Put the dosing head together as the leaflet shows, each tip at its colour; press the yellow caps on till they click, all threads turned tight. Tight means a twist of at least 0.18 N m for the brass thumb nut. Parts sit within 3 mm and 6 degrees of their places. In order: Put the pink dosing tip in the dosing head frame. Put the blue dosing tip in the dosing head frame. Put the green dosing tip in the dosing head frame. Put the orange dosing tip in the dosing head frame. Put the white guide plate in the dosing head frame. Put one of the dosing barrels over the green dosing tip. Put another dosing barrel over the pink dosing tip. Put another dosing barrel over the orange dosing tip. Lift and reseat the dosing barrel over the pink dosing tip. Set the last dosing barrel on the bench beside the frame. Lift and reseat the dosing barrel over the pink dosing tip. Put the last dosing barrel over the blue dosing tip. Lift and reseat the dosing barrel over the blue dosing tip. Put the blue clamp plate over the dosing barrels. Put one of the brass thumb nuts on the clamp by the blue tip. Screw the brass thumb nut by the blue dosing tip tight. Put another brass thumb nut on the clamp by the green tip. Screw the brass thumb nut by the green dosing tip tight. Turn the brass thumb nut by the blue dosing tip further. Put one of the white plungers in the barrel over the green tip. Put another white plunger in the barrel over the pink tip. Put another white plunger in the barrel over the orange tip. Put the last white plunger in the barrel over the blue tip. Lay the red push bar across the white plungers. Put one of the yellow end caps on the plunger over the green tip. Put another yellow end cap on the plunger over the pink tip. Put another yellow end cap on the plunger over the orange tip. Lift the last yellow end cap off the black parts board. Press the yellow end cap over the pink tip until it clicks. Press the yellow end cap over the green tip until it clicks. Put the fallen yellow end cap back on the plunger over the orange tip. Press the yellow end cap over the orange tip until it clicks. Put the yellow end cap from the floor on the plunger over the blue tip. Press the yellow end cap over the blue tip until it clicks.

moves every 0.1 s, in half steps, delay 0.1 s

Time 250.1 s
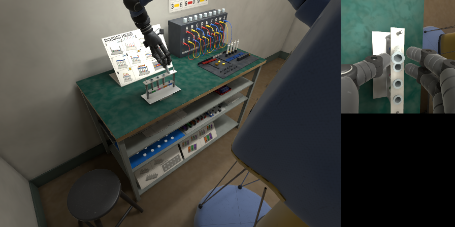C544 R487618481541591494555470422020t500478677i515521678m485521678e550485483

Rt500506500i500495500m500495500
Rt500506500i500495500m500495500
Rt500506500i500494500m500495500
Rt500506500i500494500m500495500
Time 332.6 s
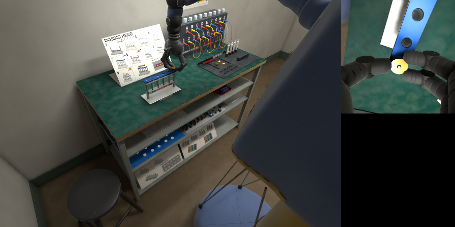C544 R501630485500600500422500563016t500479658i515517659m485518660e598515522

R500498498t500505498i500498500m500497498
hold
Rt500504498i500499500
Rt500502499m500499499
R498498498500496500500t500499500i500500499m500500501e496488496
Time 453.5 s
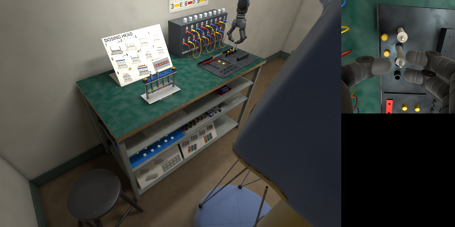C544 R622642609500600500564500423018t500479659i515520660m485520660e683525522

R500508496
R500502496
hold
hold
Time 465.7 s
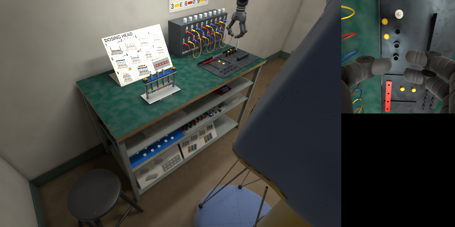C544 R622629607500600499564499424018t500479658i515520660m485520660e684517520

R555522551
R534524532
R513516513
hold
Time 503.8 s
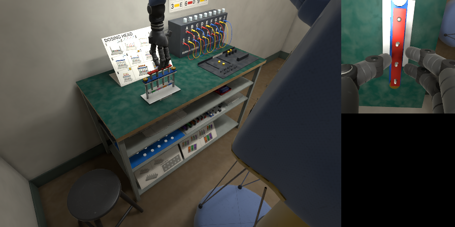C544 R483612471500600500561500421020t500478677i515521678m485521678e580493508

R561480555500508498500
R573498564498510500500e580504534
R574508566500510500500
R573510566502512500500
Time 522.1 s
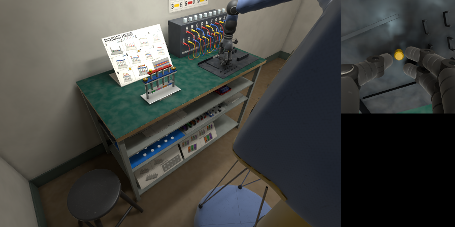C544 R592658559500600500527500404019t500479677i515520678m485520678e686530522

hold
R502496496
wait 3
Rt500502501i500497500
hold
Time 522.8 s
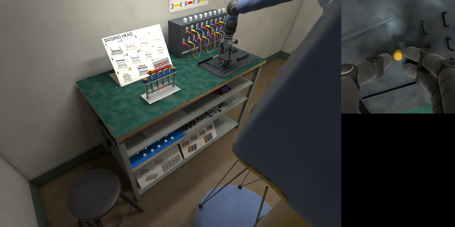C544 R593658559500600500527500404019t500479677i515520678m485520678e686530521

Ri500497499
Rt500504500i500496499
Rt500504499i500496499
Rt500504499
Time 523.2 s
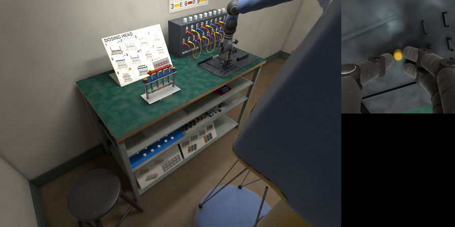C544 R593658559500600500527500404013t500482677i515516678m485520678e686530521

Rt500505499i500497499
Ri500497499
hold
Rt500505499
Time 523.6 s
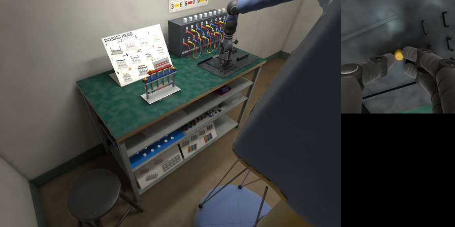C544 R593658559500600500527500404011t500485677i515516678m485520678e686530521

Rt500505498
Rt500506498i500496499
hold
R500490496
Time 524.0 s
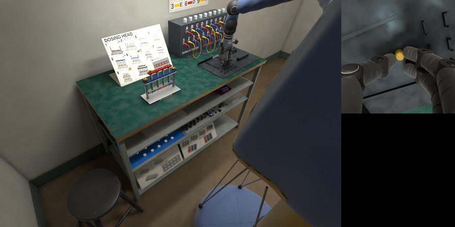C544 R593658559500600500527500404009t500487677i515517678m485520678e686530521

R498480496
R489462489
R475448479500498500500
R456442464500496498500
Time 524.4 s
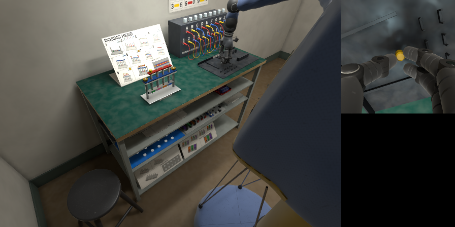C544 R590651557499600500528500404009t500487677i515517678m485520678e686528521

R439444451500494498500
R429448442500494498500e445470513
R425450438500494498500e441466513
R425454438498492500500e437474513
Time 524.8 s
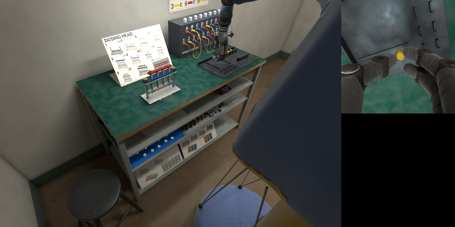C544 R575640545501600501532500405009t500487677i515517678m485520678e675521524

R425458438498492500500e437474511
R425460438498492500500e429476510
R423460436498492498500e427472508
R421462438498492498500
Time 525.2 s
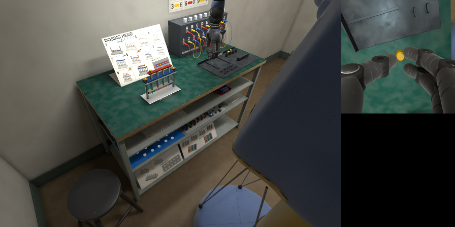C544 R558631532502600500538499407009t500487677i515517678m485520678e660514526

R421462436498492500500e422460500
R421464436500492500500e418444494
R423464438500490500500e418458494
R423466436498490500500e420472494
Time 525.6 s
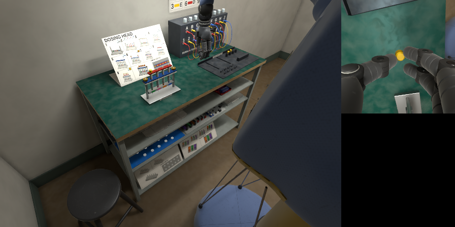C544 R541624518503600500544499410009t500487677i515517678m485520678e641504525

R421468436498492500500e418478492
R421468436498492500500e416480489
R421470436498492498500e417482487
R421470436498490500500e415478481
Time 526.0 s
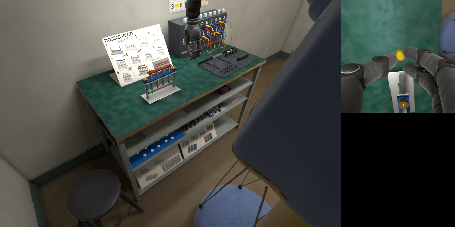C544 R523617504504600499549497413009t500487677i515517678m485520678e622498522

R422472434498490500500e412454467
R421472436500492500500e412454463
R419472436500492500500e414474467
R420476434498492500500e417490471
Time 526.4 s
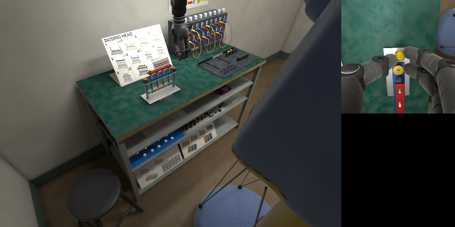C544 R505612490505600499555496417009t500487677i515517678m485520678e601489514

R419478436498494500500e418494469
R420482434500494500500e418496467
R422486434500494500500e420498466
R425492438500494500500e422502464
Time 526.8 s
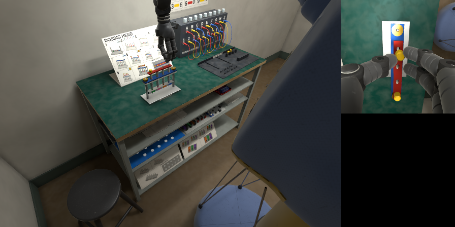C544 R487608476506600498559495420009t500487677i515517678m485520678e582486506

R431500442e430508468
R454512461500498502500
R477520481500498502500
R494516492
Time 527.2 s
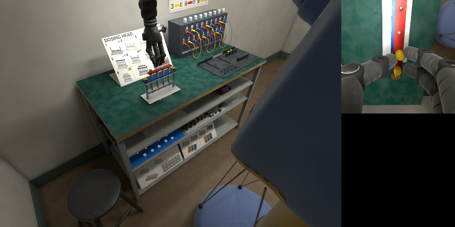C544 R476611467506600498561495421009t500487677i515517678m485520678e570488501

hold
R500496496
hold
R498498496
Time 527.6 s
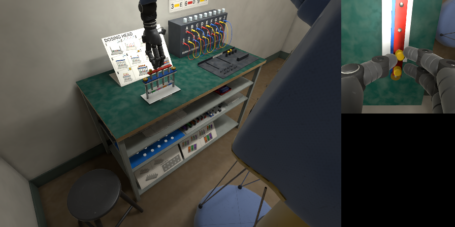C544 R476612467505600498561495421009t500487677i515517678m485520678e570489501

R498502498496500496500
R498506500494500494500
R498506500496500496500
R500506498
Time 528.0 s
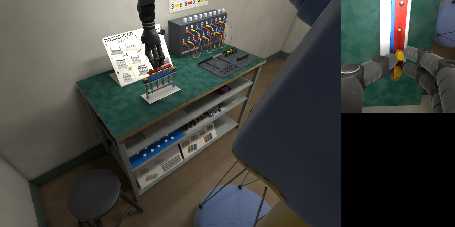C544 R476613467508600495561491421009t500487677i515517678m485520678e568491500

R502506496
R502508496
R500508498
R498506498
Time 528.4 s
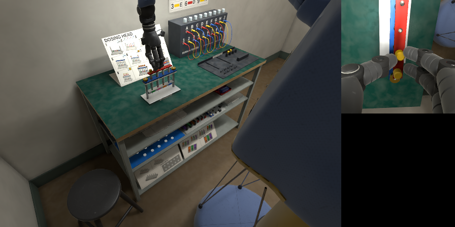C544 R476615467508600495561491421009t500487677i515517678m485520678e568492501

hold
hold
hold
Rt500502499i500497499
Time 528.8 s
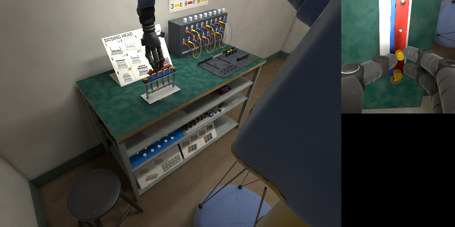C544 R476615467508600495561491421009t500487677i515517678m485520678e568492501

Rt500499500i500499500
R500496498t500498500i500502500m500502500
R500490498t500497500i500503500m500503500
R502476498t500497500i500504500m500505500
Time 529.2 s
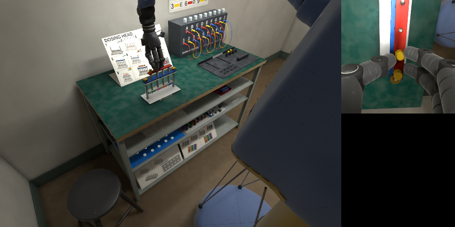C544 R476615467508600495561491421013t500485677i515519679m485522678e568492501

R508464502500498500500t500489500i500507500m500508500
R531472526500494500500t500482500i500514500m500515500e534480510
R557488553500490500500t500477500i500520500m500520500e557486525
R570500568500488500500i500515500m500514500e572498536
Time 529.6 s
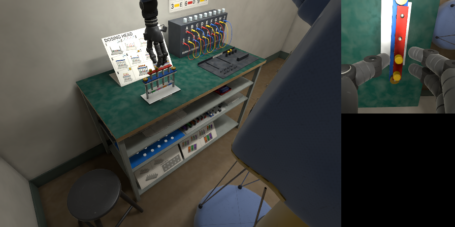C544 R483610474508600496565492424044t500468677i515532679m485536679e577487503

R572506570498488502500i500508499m500505499e574504536
R572510572500486502500
R574510572500484500500m500498500
R574510570500484500500
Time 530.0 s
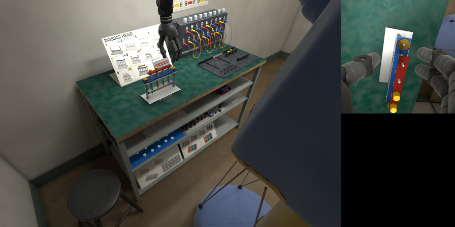C544 R499612491507600496573492432059t500459677i515540678m485541678e595488511

R572512570500484502500e575506526
R574514572500482502500e573504522
R574512572500482500500e571506520
R572512570500482500500e571510518
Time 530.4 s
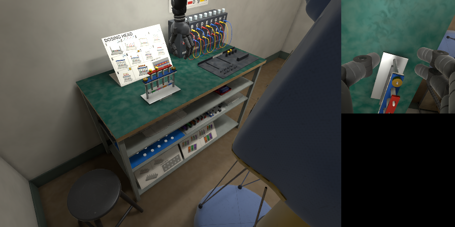C544 R516616508506600496581493442059t500458677i515540678m485540678e612488517

R572514568502480502500e571512516
R574516570502480502500e571512514
R572514570500480502500
R572514570500480502500e571534518
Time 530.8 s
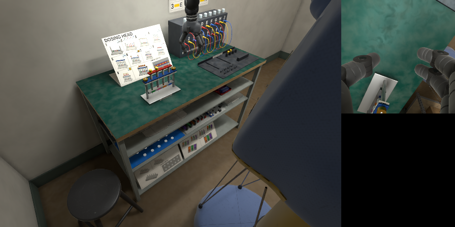C544 R532620524505600496589494456059t500458677i515540678m485540678e629491520

R572514570502480500500e573548522
R574516572502480500500e569540516
R572516570502480502500e562522505
R572516570502480502500e556520503
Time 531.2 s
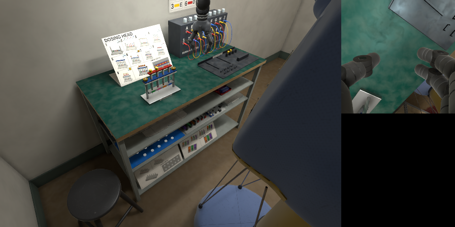C544 R548624540504600497595496470059t500458677i515540678m485540678e645498522

R572514572502478502500e560536507
R572516572502478502500e562548509
R574518572502480500500
R572518570502482500500
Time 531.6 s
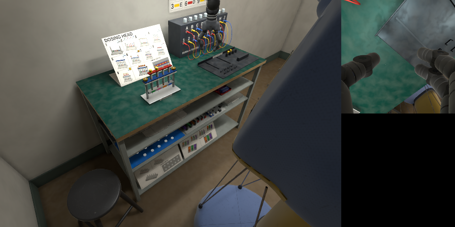C544 R565628558503600498599497486059t500458677i515540678m485540678e659505523

R568516568502482502500
R572518570502480502500e544542502
R572518570502480500500e540544502
R574520572502482500500e532532500
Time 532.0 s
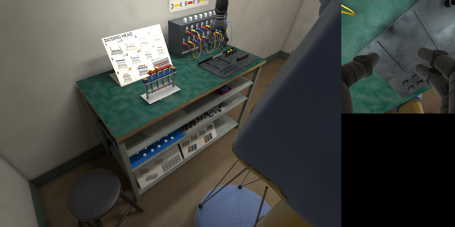C544 R581633574502600498600498501059t500458677i515540678m485540678e670512523

R572518572502484500500e526526499
R570518570502484502500e528540502
R570520568502484502500e520538503
R574522570502484500500
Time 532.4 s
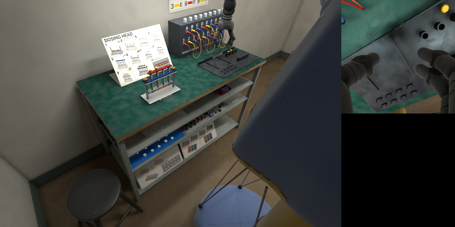C544 R597638590500600498599500514059t500458677i515540678m485540678e676519523

R570522570504486500500e504534506
R565524566504488500500e504540506
R559526557502490500500
R542526540502494500500
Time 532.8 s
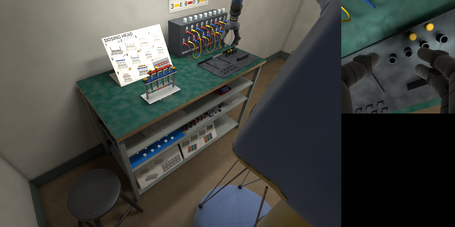C544 R613645605500600499597500524059t500458677i515540678m485540678e678525524

R521522519502496500500
R508512504
hold
hold
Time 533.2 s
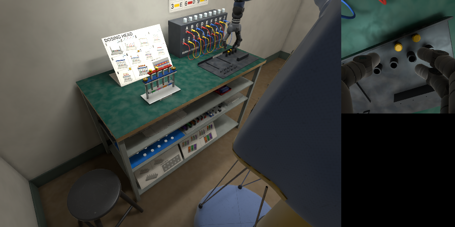C544 R615648609500600499597500526059t500458677i515540678m485540678e677527524

hold
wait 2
R498494498
hold
hold
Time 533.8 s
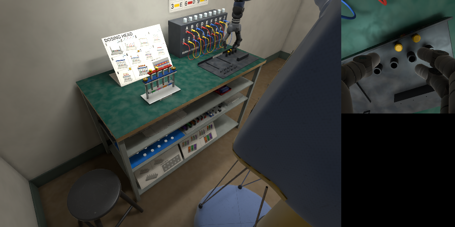C544 R615648609500600500597500525059t500458677i515540678m485540678e677527524

hold
Rt500522500i500480500m500516500
hold
hold
Rt500506499
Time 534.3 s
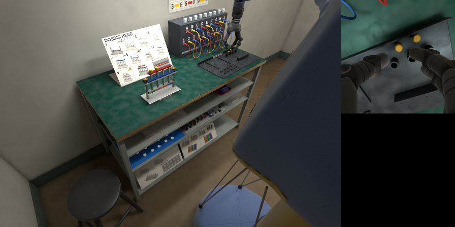C544 R615648609500600500597500525037t500479677i515523678m485554678e677527524

hold
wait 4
R500498496
R500504496
R500508498500502500500
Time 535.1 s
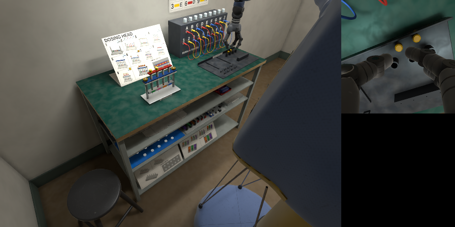C544 R615649609500600500597500525036t500480676i515520678m485556678e677527524

R500508498
R500506496502502500500
R500506496
R500508496500502500500
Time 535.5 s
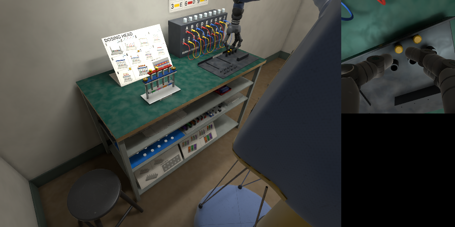C544 R615651609500600500597500524036t500480676i515520678m485556678e677528524

R500508496
R500508496e490518505
R500506498e492524506
R500506498
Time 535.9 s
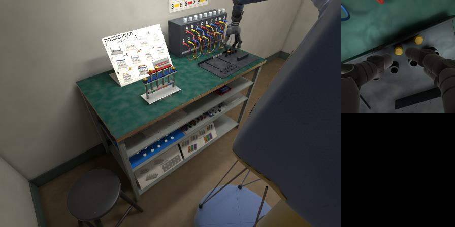C544 R615654609500600500597500523036t500480676i515520678m485556678e677531525

R500508496
R498506496
R500506496
R500506498
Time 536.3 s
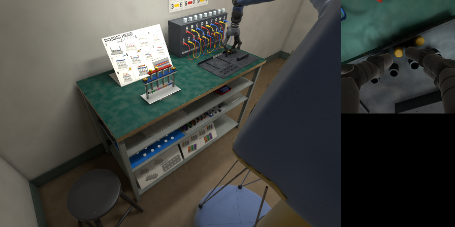C544 R615656609500600500597500523036t500480676i515520678m485556678e677532525

R500506498
R500504496
R500502496
hold
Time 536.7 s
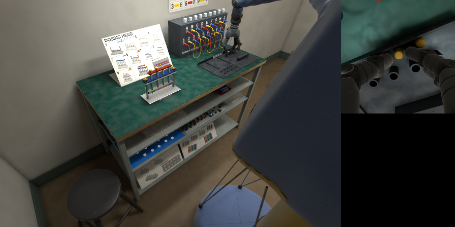C544 R615658609500600500597500523036t500480676i515520678m485556678e676533525

hold
Rt500502501i500498501
Rt500503500i500497500
hold
Rt500503500i500496499
Rt500503500i500496499
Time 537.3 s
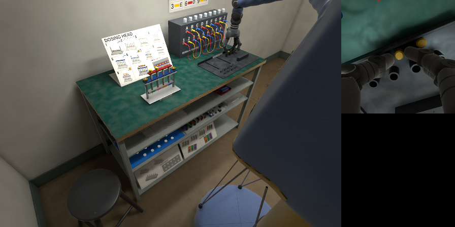C544 R615658609500600500597500523032t500483677i515518678m485556678e676533525

hold
Rt500503500i500496499
hold
Rt500503500
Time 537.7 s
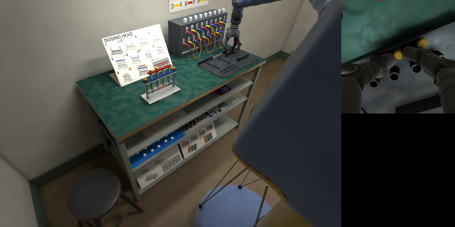C544 R615658609500600500597500523029t500484677i515516678m485556678e676533525

Rt500504500
Rt500504499
Rt500505498
hold
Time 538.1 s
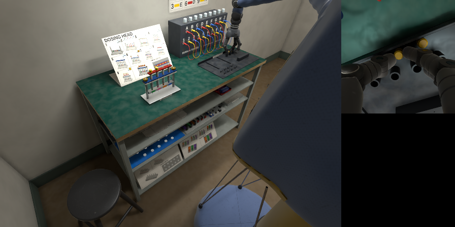C544 R615658609500600500597500523028t500486678i515516678m485556678e676533525

hold
Rt500503499i500495498
R500494496
R500490498
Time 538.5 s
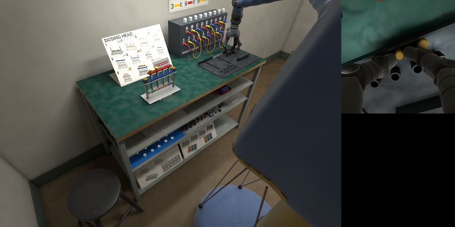C544 R615658609500600500597500523027t500487677i515517678m485556678e677533525

R500486498
R500478496
R498470494
R485460481500502500500
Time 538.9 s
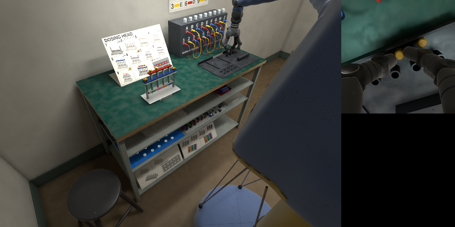C544 R615655609500600500597500523027t500486677i515517678m485556678e678532524

R468452464500506500500
R449452445500510498500
R436456432500512498500
R430462428498512500500
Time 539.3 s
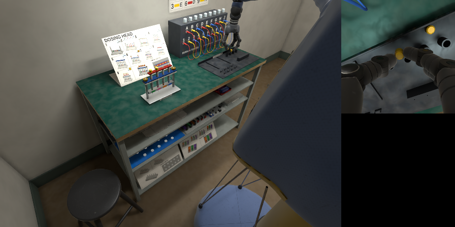C544 R607646600500600501598500518027t500486677i515517678m485556678e680528523

R430466426498514500500
R432468426498516500500
R430466424498516500500e474488507
R430468424498518498500e470484506
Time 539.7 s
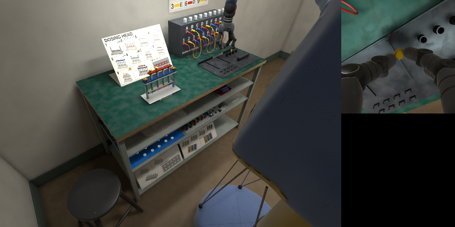C544 R591639584501600500600499507027t500486677i515517678m485556678e677526524

R428466424498518500500e464474506
R428468424498518500500e456464506
R430468426498520500500e456470506
R430470426498520500500e456486508
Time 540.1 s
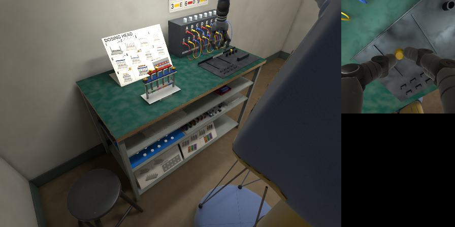C544 R575632567501600500600499492027t500486677i515517678m485556678e669518525

R430470426500520500500e452486507
R428472424500520500500e442464503
R430472424498520500500e442460501
R430470424498520500500e440476503
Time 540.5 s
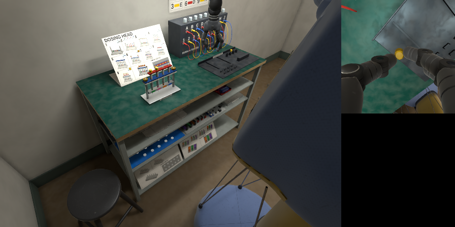C544 R560627551502600500597498477027t500486677i515517678m485556678e658511525

R430470424498522500500e442478501
R430474426500522500500e434460494
R430474426500520500500e430462494
R428472424498520500500e432478496
